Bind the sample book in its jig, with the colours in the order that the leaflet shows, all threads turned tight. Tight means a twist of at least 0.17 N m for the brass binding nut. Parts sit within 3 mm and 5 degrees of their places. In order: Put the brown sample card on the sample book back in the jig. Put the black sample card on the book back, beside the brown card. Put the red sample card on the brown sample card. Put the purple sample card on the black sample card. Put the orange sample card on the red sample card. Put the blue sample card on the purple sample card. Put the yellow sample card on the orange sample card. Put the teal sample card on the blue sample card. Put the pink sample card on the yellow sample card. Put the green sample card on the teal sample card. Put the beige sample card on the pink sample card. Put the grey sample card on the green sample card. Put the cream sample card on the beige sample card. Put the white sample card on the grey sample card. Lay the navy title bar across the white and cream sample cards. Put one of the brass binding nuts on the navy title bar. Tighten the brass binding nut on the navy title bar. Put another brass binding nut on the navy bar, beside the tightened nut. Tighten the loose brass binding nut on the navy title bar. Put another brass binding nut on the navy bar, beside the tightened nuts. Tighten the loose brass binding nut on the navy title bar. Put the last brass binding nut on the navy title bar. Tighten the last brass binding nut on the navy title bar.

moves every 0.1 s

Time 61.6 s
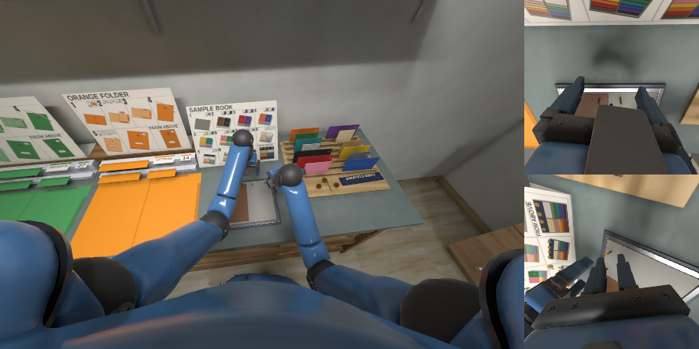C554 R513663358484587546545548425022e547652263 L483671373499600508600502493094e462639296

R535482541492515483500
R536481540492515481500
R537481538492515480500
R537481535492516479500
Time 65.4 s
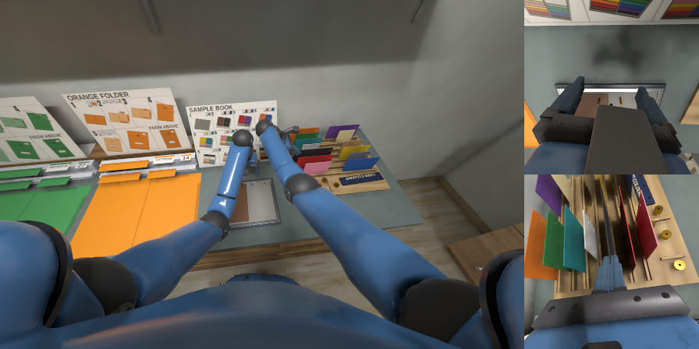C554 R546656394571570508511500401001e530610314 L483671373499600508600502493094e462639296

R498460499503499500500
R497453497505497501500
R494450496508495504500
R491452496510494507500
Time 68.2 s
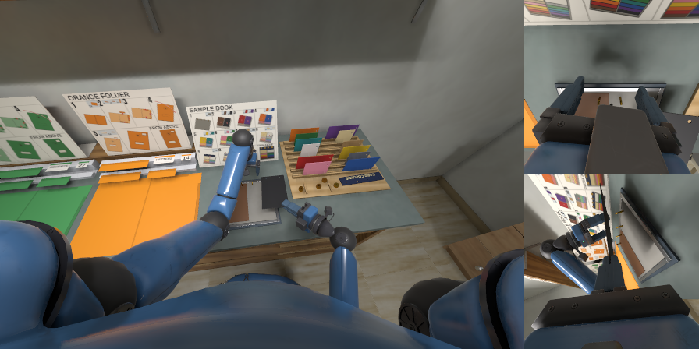C554 R522655326430526567511596474001e550649208 L483671374499600508600502493094e462639297

R470522495505495509500
R477518504502495506500
R484512506501496503500
R489507504501497502500
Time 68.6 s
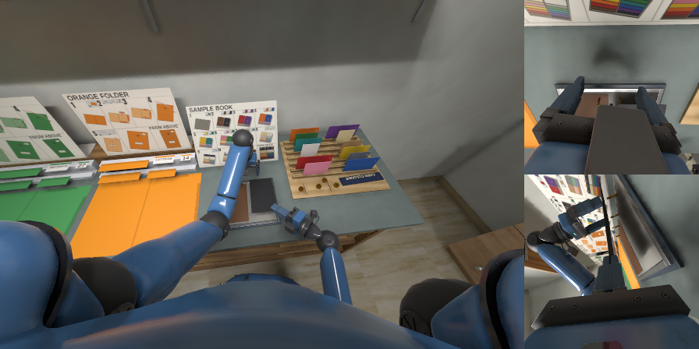C554 R511663325423515562503598479001e554650208 L483671373499600508600502493094e462639296

R494503501
hold
hold
hold
R500502501
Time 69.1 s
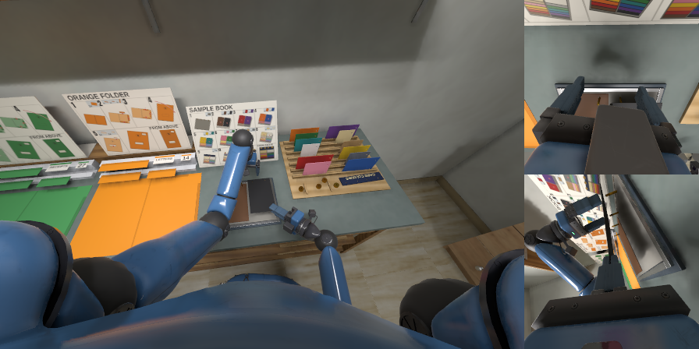C554 R510664326423515562502598480001e555650210 L483671373499600508600502493094e462639296

R500505501500499500500
R500507501
R500507500
R500509500
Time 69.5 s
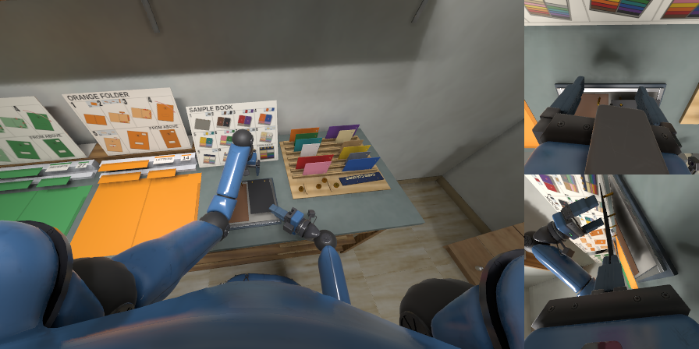C554 R510667326422515561502598480001e555650210 L483671373499600508600502493094e462639296

R500508500
R500508500
R500507500
R500504499
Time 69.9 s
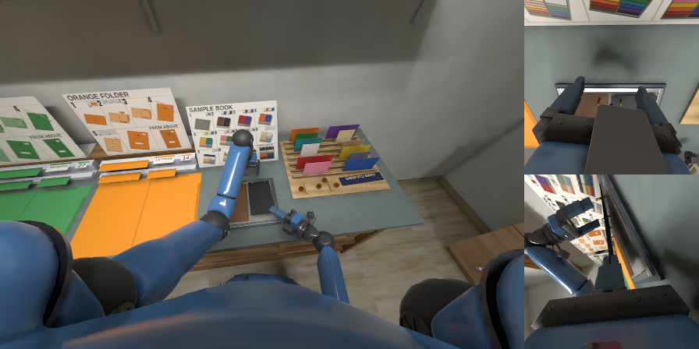C554 R510670326422515561503598480001e555650211 L483671373499600508600502493094e462639296

hold
hold
R500500500
R500500500500500500521
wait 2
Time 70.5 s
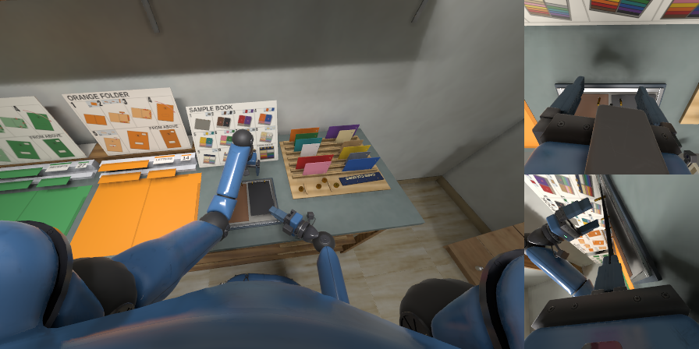C554 R510671326422515561503598480001e555650211 L483671373499600508600502493094e462639296

hold
hold
hold
R500500499499500499500
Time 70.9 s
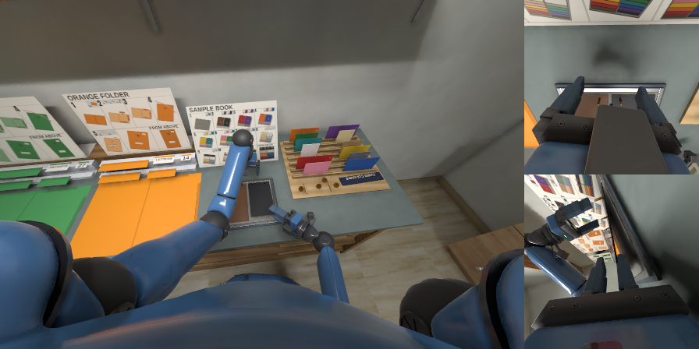C554 R510671326422515561503598480022e555650211 L483671373499600508600502493094e462639296

R500503497498499493500
R500507494497498486500
R500508493497497483500
R501507492497498484500
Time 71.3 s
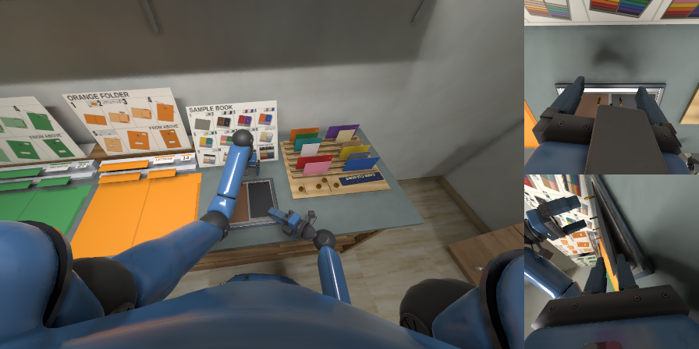C554 R510674324425533558523594476022e556650210 L483671373499600508600502493094e462639296

R504504487497499488500
R506500483497499491500
R509494492497502491500
R512488504495505490500
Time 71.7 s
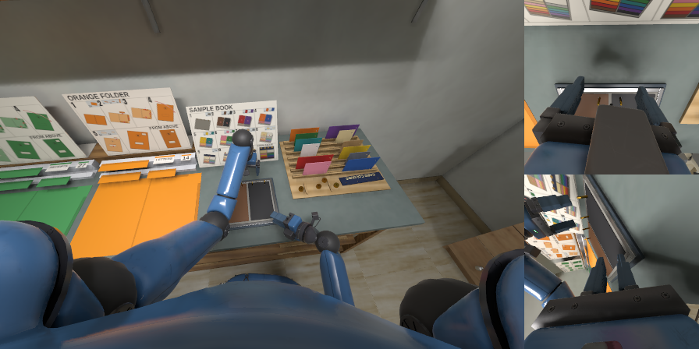C554 R513673320433547557537588471022e557649206 L483671374499600508600502493094e462639296

R517485522493508487500
R521484537492510483500
R524486544491513481500
R525489545491515481500
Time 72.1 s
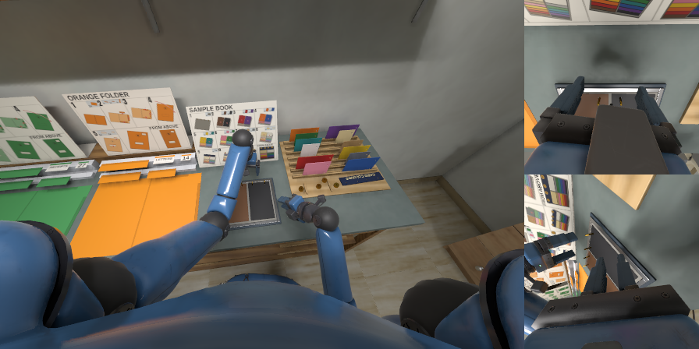C554 R523666335458569559551572452022e557653223 L483671373499600508600502493094e462639296

R524490544491517481500
R523490542491518481500
R520488540492518481500
R518485539493518481500
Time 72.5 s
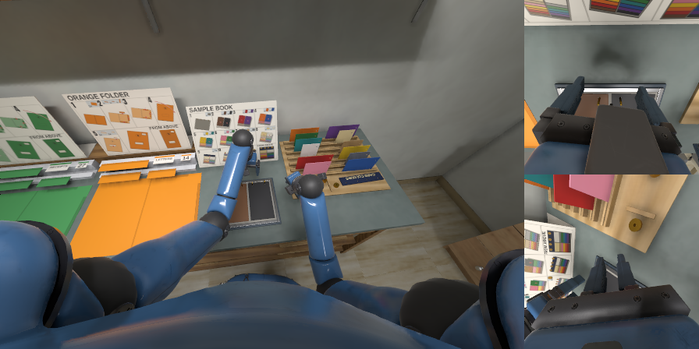C554 R533661354496583555552549430022e552654251 L483671373499600508600502493094e462639296

R517483537493518481500
R517482534493518481500
R517482532493518481500
R518484530492518482500
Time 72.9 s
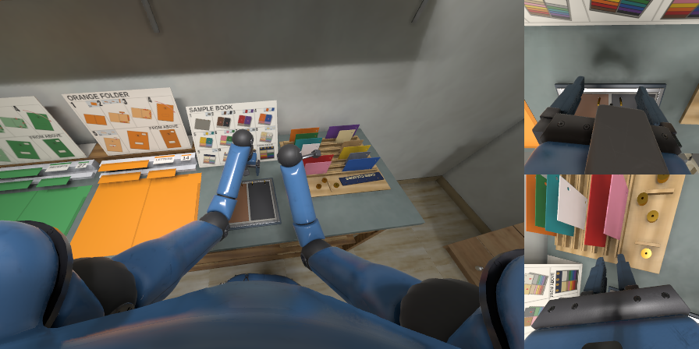C554 R540654367529585544542530414022e543646276 L483671373499600508600502493094e462639296

R517488530490518483500
R516492529490518484500
R513496525491516486500
R509499520492514488500
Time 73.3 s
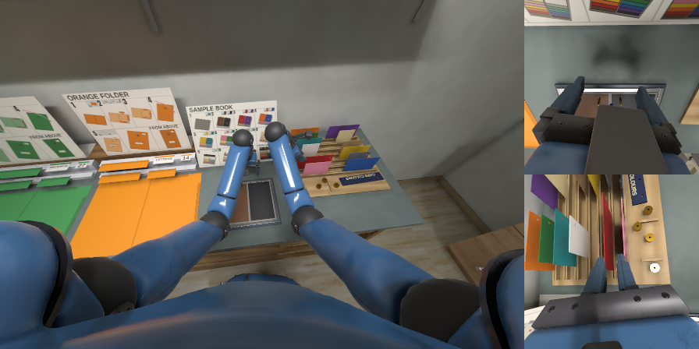C554 R548650381561578517519506402022e536632297 L483671373499600508600502493094e462639296

R505501513494510492500
R503501508496506495500
R502500503
hold
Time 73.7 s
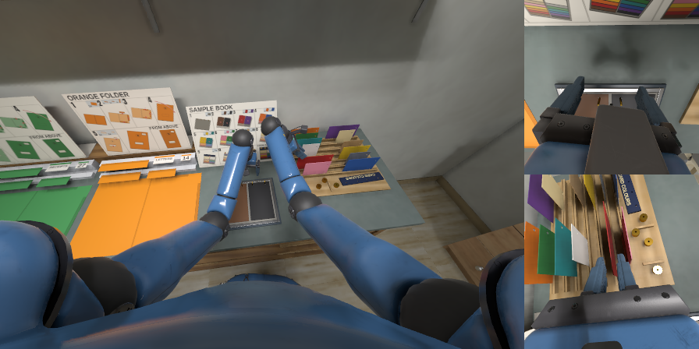C554 R549650384567574507511500401022e534623305 L483671373499600508600502493094e462639296

hold
hold
R500510500
R500519500
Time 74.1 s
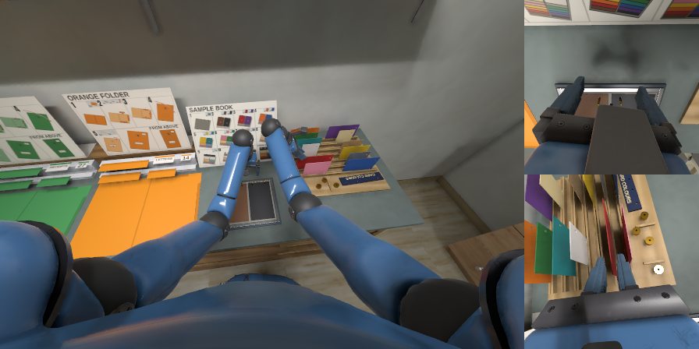C554 R549654384567574507511500401022e534624305 L483671373499600508600502493094e462639296

R500522500
R500520500
R500512500
hold
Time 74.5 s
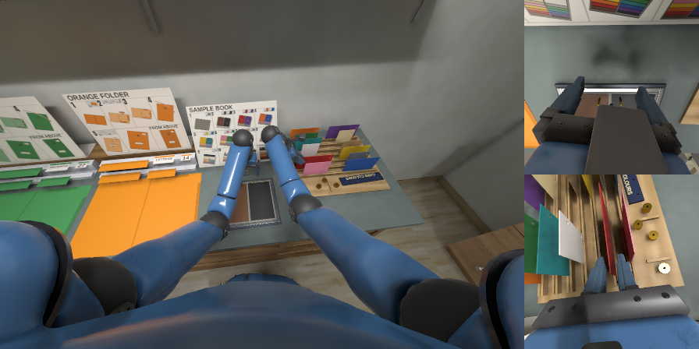C554 R549660384567574507511500401022e534625304 L483671373499600508600502493094e462639296

R500500500
R500500500500500500478
hold
hold
hold
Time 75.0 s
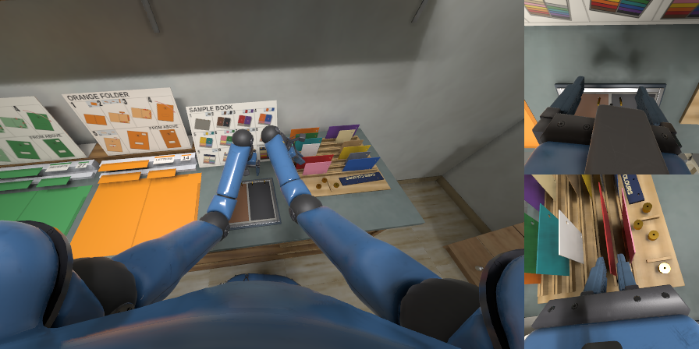C554 R549661384567574507511500401018e534625304 L483671373499600508600502493094e462639296

R500499499
hold
hold
hold
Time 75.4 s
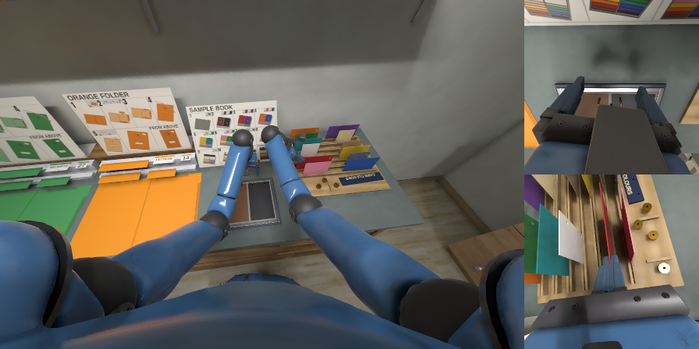C554 R549660384567574507511500401001e534625304 L483671373499600508600502493094e462639296

R500487500
R499475500501500501500
R496474496505496506500
R494478490510491511500
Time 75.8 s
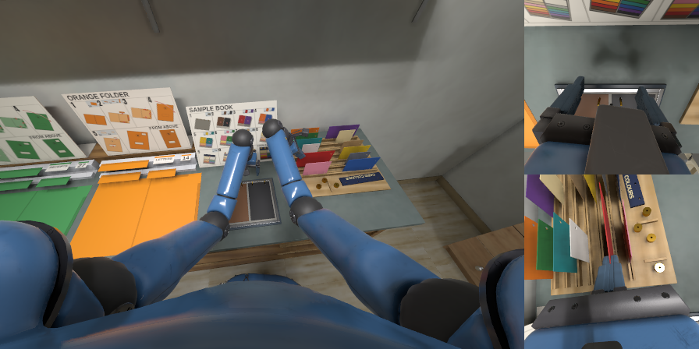C554 R548651383561578514515506401001e535626302 L483671373499600508600502493094e462639296

R491480485513490514500
R489478482514490515500
R488479480514490515500
R487481479513490515500
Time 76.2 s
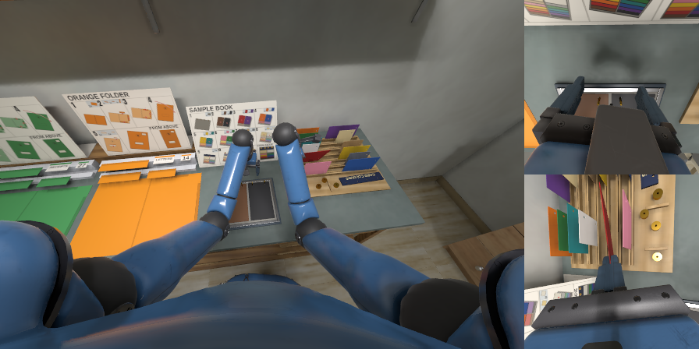C554 R542642375538583540526532409001e539638290 L483671373499600508600502493094e462639296

R487484478512489515500
R487487477511489516500
R487492476509487516500
R487496476508485515500
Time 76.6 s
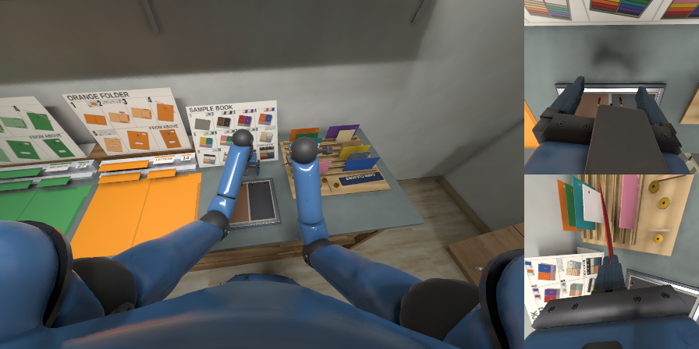C554 R537637366512582557532551420001e545646278 L483671373499600508600502493094e462639296

R488499475507485515500
R487502473506484515500
R486505471506483515500
R485507468505483515500
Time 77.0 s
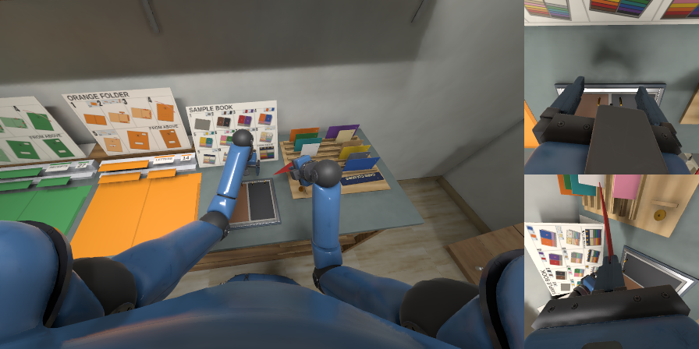C554 R530638352475573564537568437001e552652262 L483671373499600508600502493094e462639296

R483507464505483515500
R481508462506485516500
R477509459507487517500
R473509457507488518500
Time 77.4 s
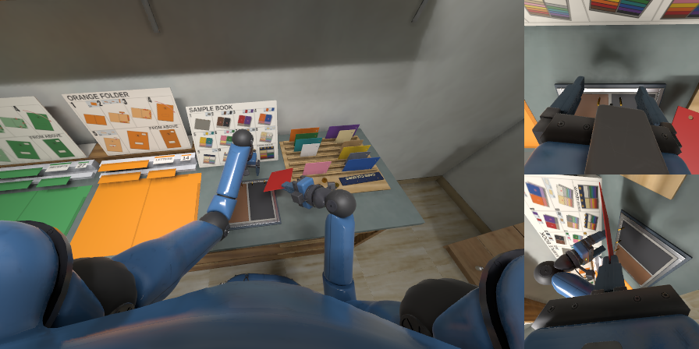C554 R522641337448559562532580450001e555655237 L483671373499600508600502493094e462639296

R467510459506490517500
R462514465506492515500
R458518475506493512500
R455522486506493511500
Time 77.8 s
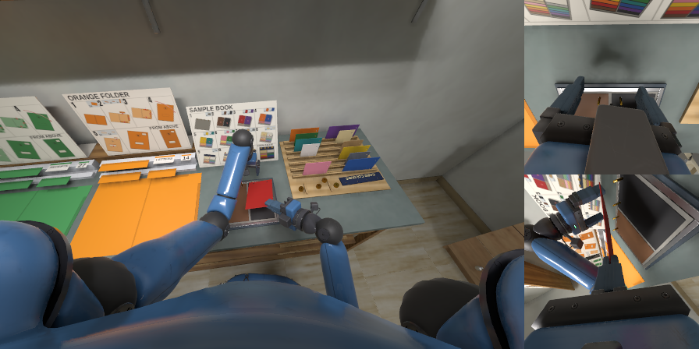C554 R503648321427537558517591463001e559651214 L483671374499600508600502493094e462639296

R453524498506493510500
R454524508505495510500
R463522512504497509500
R474520513503498506500
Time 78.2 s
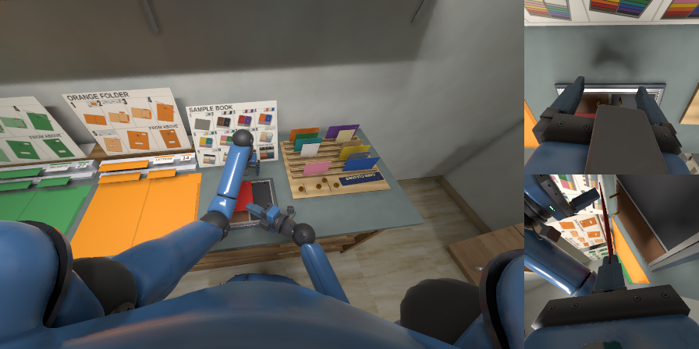C554 R487657324420523555507595470001e564652217 L483671373499600508600502493094e462639296

R483516510502499503500
R489510507502499502500
R495505504
hold
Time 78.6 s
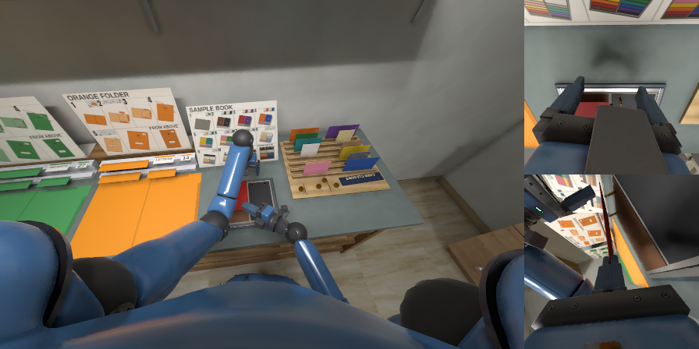C554 R482662327418518555503596473001e563653222 L483671373499600508600502493094e462639296

hold
R497501500500501500500
R495503500
R497506499
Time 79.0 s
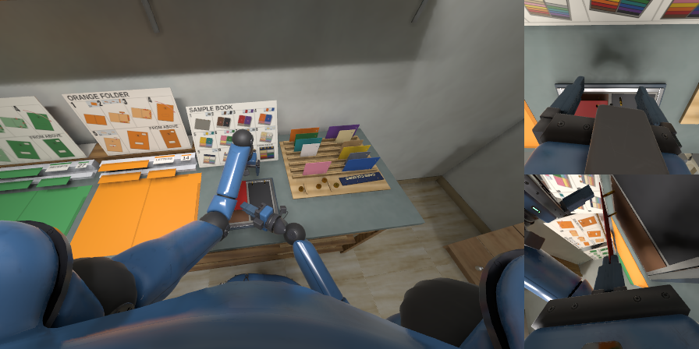C554 R481663327419518555503596473001e563653223 L483671373499600508600502493094e462639296

R499509499
R500512499
R500511500
R500507500
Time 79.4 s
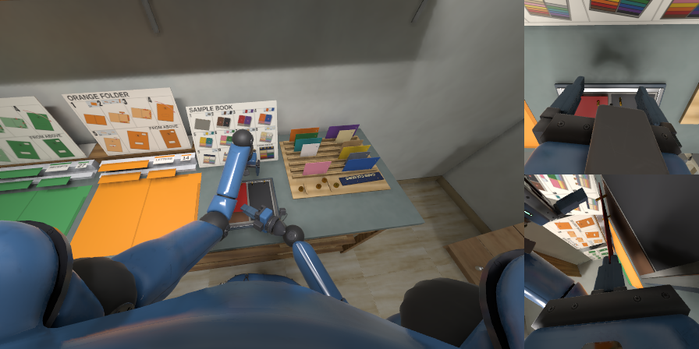C554 R481668327419518555503596473001e563653223 L483671373499600508600502493094e462639296

hold
hold
R500499500500500500521
hold
hold
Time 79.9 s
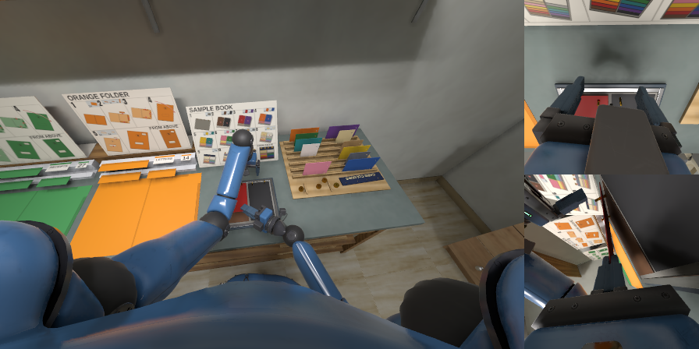C554 R481668327419518555503596473002e563653223 L483671373499600508600502493094e462639296

R500500500
hold
hold
R500503498500499496500
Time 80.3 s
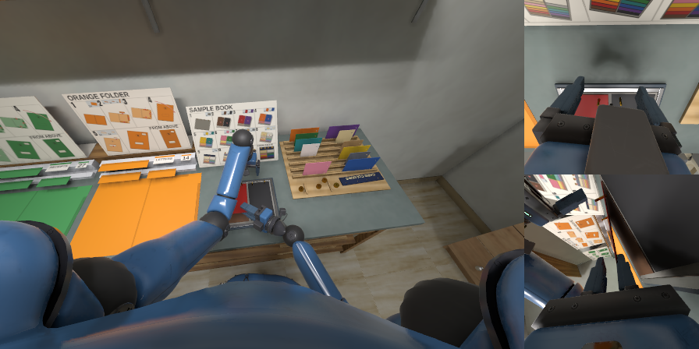C554 R481668327419519555504596473022e563653223 L483671373499600508600502493094e462639296

R500508494501497488500
R500511491501496484500
R501512491501497483500
R503509488501497485500
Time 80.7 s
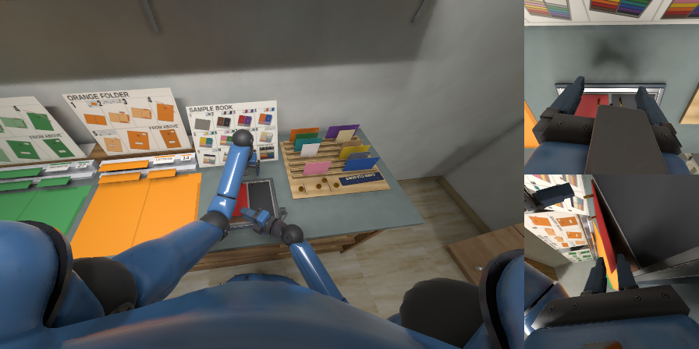C554 R481673323423537552528593475022e564653223 L483671373499600508600502493094e462639296

R505505482501498490500
R506498488502501492500
R505491505504506491500
R507484519504510491500
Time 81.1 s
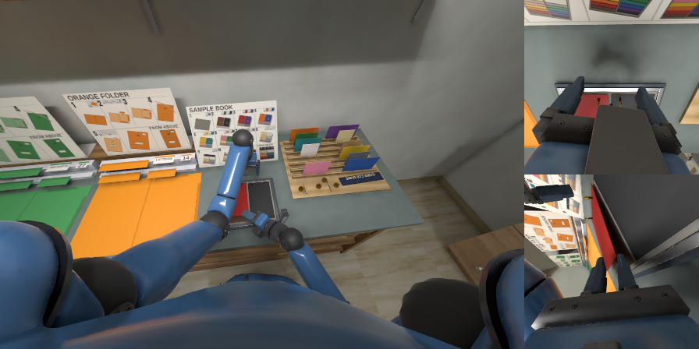C554 R483672321430544555539589477022e567652221 L483671374499600508600502493094e462639296

R513479525503511493500
R516481523502509495500
R512486516502507497500
R507491509
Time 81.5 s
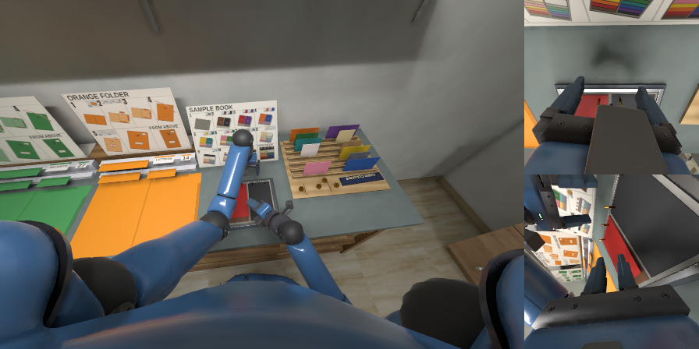C554 R489664330442547567542587475022e564653224 L483671373499600508600502493094e462639296

R503496503501501499500
hold
hold
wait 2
R501500499500501500500 L502500499 B501499502
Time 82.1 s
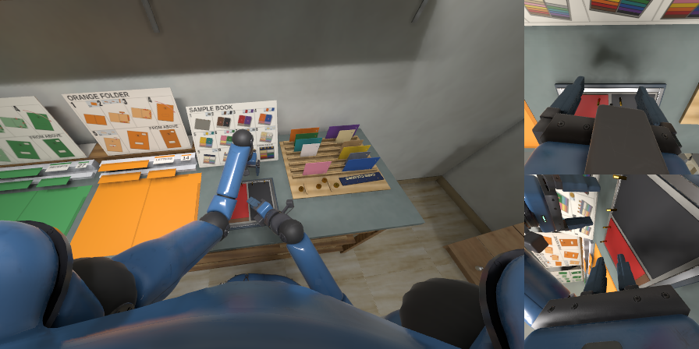C554 R490663331443547567543587475022e564653225 L483671373499600508600502493094e462639296

L503500499500501500500 B501498505
R502500499500501500500 L505500499500502500500 B502497507
R504500498500502500500 L507499499500502500500 B503496509
R504499497500503500500 L508499498500502500500 B504495511
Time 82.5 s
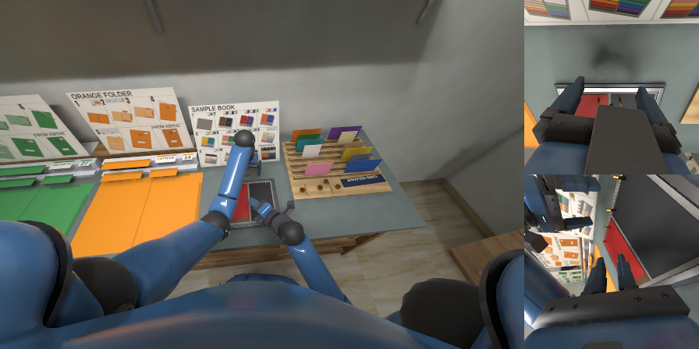C554 R491663330444547568542587474022e565653224 L485671373499600508600502491094e463639296

R505500497500503500500 L509500497500503500500 B504495513
R505500497500503500500 L510500497500503500500 B505494515
R505500496500503500500 L510500497500503500500 B505493517
R506500496500504500500 L511500496500504500500 B506493519
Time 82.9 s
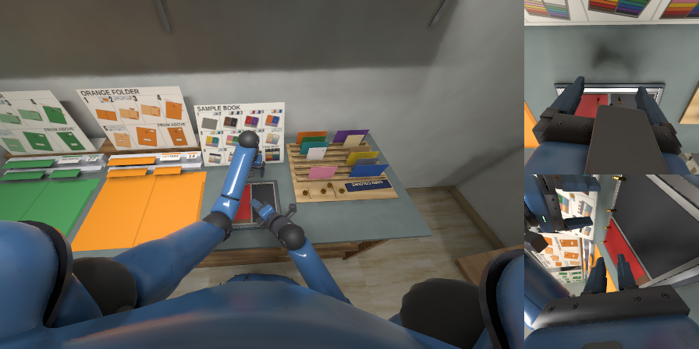C554 R493663329448547571541587472022e567653222 L489671372499600508599502486094e465639295

R507500495500504500500 L513500495500504500500 B506492520
R507500495500504500500 L513500496500504500500 B506491520
R507500495500505500500 L514500495500505500500 B507491521
R507499494500505500500 L515499494500505500500 B507491523
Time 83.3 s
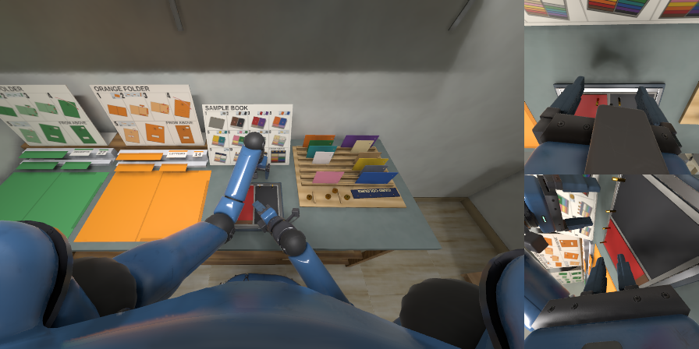C554 R496663327453547574539587469022e570652220 L495671370500600509598502479094e467639295

R507500494500504500500 L514500494500504500500 B507491523
R507500494500504500500 L513500494500505500500 B507491523
R506500494500505500500 L513499494500505500500 B508491523
R506500494500505500500 L513500494500504500500 B507491523
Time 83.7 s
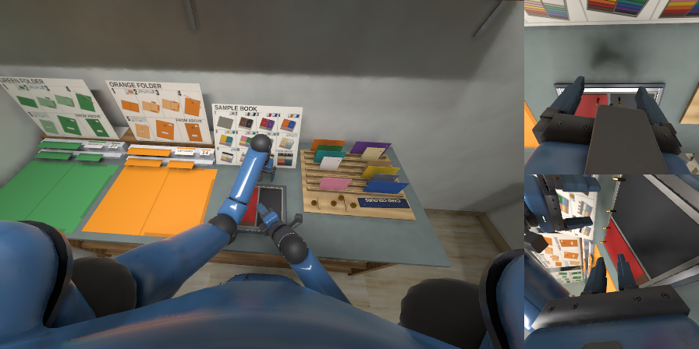C554 R499663324457547577537587467022e574650218 L500671367500600509596502473094e469639294

R507499494500505500500 L514500494500504499500 B507491522
R506499494500504500500 L513500493500505499500 B507491521
R505500494500504500500 L512499493500505500500 B506492520
R505501495500504500500 L511500493500504500500 B506493519
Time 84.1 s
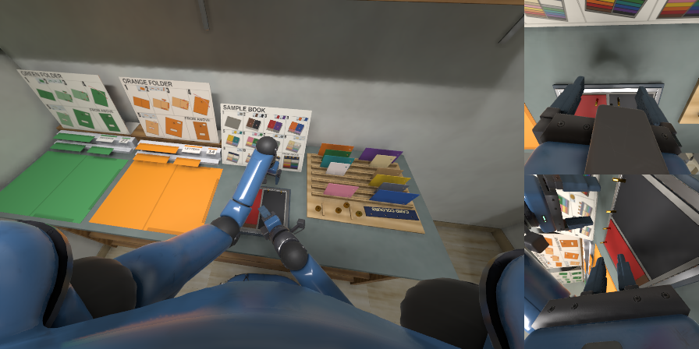C554 R502663321463547580534587464022e577649216 L507671364501600509594502466094e471639292

R505500495500504500500 L509500494500503500500 B506493518
R504500495500503500500 L508500495499503500500 B505493516
R503500496500503500500 L508500495499503500500 B504494514
R503499496 L507499495500502500500 B504495512
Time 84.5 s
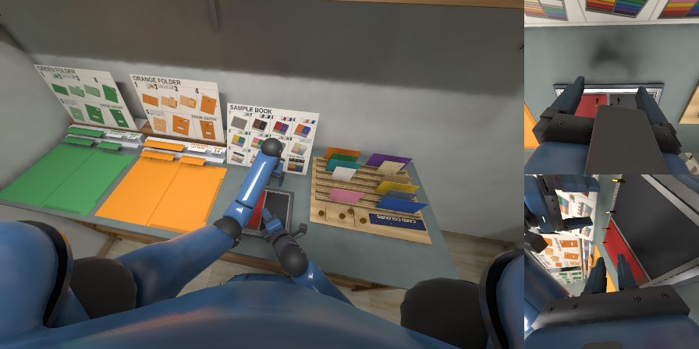C554 R504664319468547582532587462022e580648216 L511671361502600508592502461094e473639291

R503499497500502500500 L505499496500502500500 B503496510
R501500497 L504500497 B502497508
R500500498500501500500 L503500498500501500500 B502498506
hold
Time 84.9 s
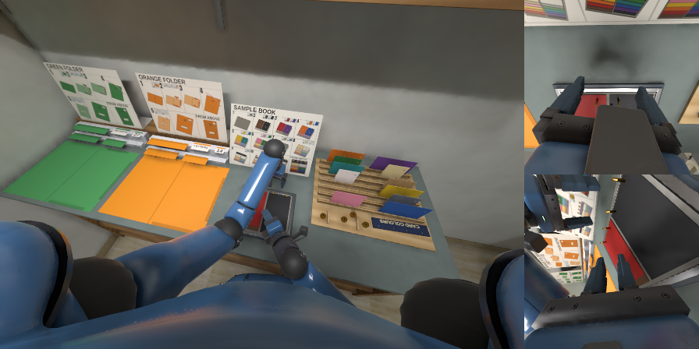C554 R504663318469547583531587462022e581648216 L513671360502600508591502459094e474639291

hold
hold
R521492506493508494500
R543484513486516488500
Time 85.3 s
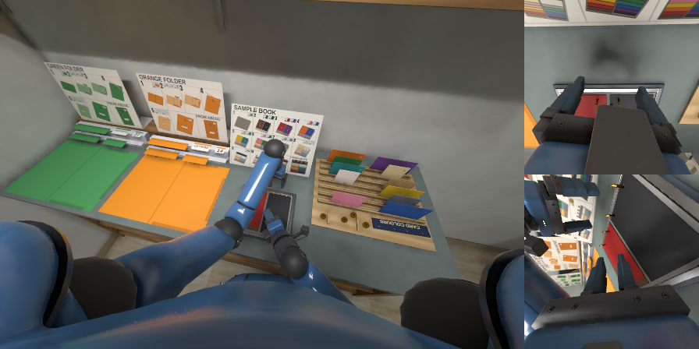C554 R508662319476552582532584456022e579649217 L513671360502600508591502459094e474639291

R550483516485519486500
R551485518485519486500
R552484518487518488500
R552483517489517489500
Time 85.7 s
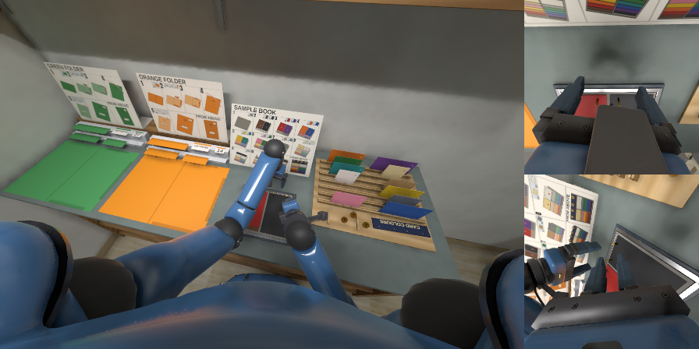C554 R531655326509570571531566431022e564654227 L513671360502600508591502459094e474639291

R552483516491515491500
R552483516492514493500
R552485516493513494500
R552486516495511495500
